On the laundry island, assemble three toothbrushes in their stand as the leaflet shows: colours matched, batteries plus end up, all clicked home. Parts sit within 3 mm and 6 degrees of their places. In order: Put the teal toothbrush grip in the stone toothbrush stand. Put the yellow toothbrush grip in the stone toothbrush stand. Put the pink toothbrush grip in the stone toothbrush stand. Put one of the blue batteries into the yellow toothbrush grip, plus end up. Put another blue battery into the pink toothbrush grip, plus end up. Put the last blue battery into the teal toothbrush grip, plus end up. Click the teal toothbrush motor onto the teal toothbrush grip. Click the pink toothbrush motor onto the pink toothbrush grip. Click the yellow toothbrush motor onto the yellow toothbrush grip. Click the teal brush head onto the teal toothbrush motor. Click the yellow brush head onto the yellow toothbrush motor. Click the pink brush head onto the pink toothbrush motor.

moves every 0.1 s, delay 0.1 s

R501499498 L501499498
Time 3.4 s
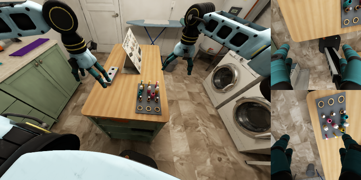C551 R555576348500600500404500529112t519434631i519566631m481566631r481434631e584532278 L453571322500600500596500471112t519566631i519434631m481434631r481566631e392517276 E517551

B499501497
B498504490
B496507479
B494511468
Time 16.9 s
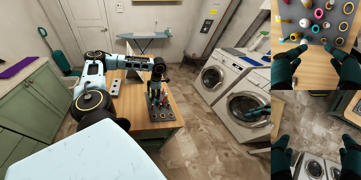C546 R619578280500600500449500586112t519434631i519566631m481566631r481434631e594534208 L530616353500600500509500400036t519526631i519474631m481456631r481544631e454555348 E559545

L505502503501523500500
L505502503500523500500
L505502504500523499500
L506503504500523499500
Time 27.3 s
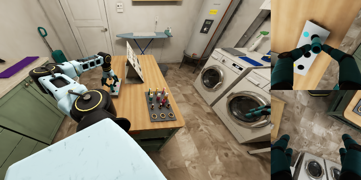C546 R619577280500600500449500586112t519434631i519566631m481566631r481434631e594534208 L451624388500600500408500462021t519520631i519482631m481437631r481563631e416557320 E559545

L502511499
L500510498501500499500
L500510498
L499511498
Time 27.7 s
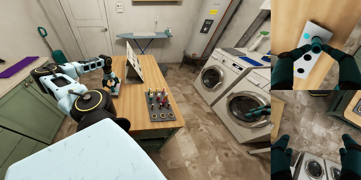C546 R619577280500600500449500586112t519434631i519566631m481566631r481434631e594534208 L451628387501600501408501462021t519520631i519482631m481437631r481563631e417557320 E559545

L500513499
L500513499
L500512499
hold
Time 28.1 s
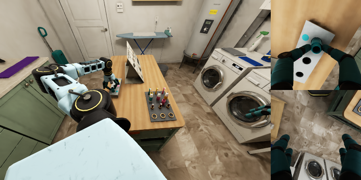C546 R619577280500600500449500586112t519434631i519566631m481566631r481434631e594534208 L451633388501600501408501462021t519520631i519482631m481437631r481563631e417558321 E559545

hold
hold
Lt500507500i500494500m500501500r500499500
Lt500510499i500495499m500509502r500491502
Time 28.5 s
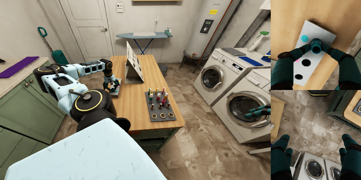C546 R619577280500600500449500586112t519434631i519566631m481566631r481434631e594534208 L451634388501600501408502462023t519521631i519482631m481437631r481563631e417558321 E559545

Lt500510500m500510503r500490503
Lt500505500i500494500m500510502r500490502
Lt500499501i500494501m500510502r500490502
Li500496501m500510502r500490502
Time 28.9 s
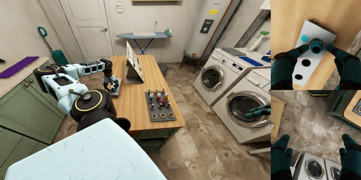C546 R619577280500600500449500586112t519434631i519566631m481566631r481434631e594534208 L451634387501600501408502462038t519529631i519475631m481448634r481552634e417558321 E559545

Lm500510501r500490501
Lm500509501r500491501
Lm500507500r500493500
Lm500506500r500494500
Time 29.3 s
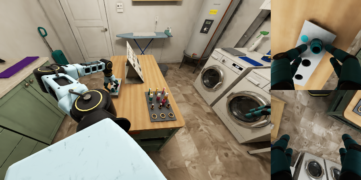C546 R619577280500600500449500586112t519434631i519566631m481566631r481434631e594534208 L451634388501600501408502462038t519527631i519473631m481459635r481541635e417558321 E559545

hold
Lm500504499r500496499
Lm500503499
Lm500503499r500497499
L500495499m500503499r500497499
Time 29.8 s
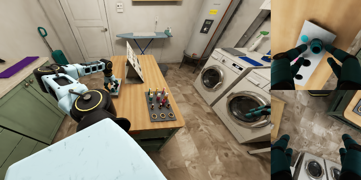C546 R619577280500600500449500586112t519434631i519566631m481566631r481434631e594534208 L451634388501600501408502462038t519527631i519473631m481465634r481536634e417558321 E559545

L500487499m500503499r500497499
L506477497m500503499r500497499
L518468496502501501500m500503499r500497499e500499500
L534467493503501502500m500503499r500497499e503501504
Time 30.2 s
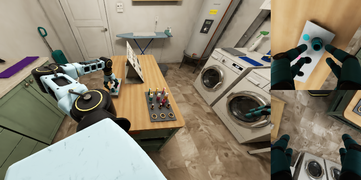C546 R619577280500600500449500586112t519434631i519566631m481566631r481434631e594534208 L453628387501600502408502462038t519527631i519473631m481468633r481532633e417557320 E559545

L549473491505502502500m500503499r500497499e507499510
L559482490505502502500m500503499r500497499e513498518
L564490489506502503500m500503499r500497499e518496524
L566495489506502503500e524499528
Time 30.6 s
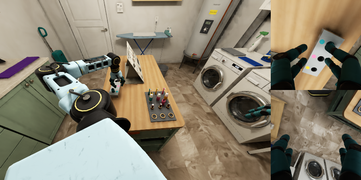C546 R619578280500600500449500586112t519434631i519566631m481566631r481434631e594534208 L471621385498600507407501464038t519527631i519473631m481471632r481529632e420557325 E559545

L567498488506502502500m500502499r500498499
L567498488506502502500
L566499487507502502500
L566499488507502502500
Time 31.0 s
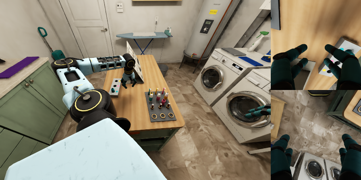C546 R619578280500600500449500586112t519434631i519566631m481566631r481434631e594534208 L493621382494599515406500466038t519527631i519473631m481473631r481527631e430556335 E559545

L567499488507502502500
L566500488506502502500
L565501488506503502500
L560503488506502501500
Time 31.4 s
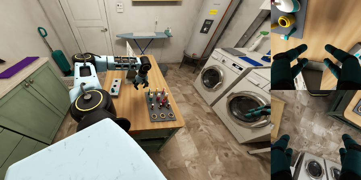C546 R619578280500600500449500586112t519434631i519566631m481566631r481434631e594534208 L515621378492597522405499468038t519527631i519473631m481473631r481527631e446555345 E559545

L552505490506502501500
L540508492
L527510494503501500500
L515509496
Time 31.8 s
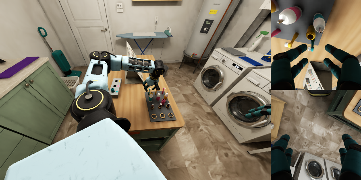C546 R619578280500600500449500586112t519434631i519566631m481566631r481434631e594534208 L529624376491596527405499469038t519527631i519473631m481473631r481527631e460556349 E559545

L506506497
hold
hold
hold
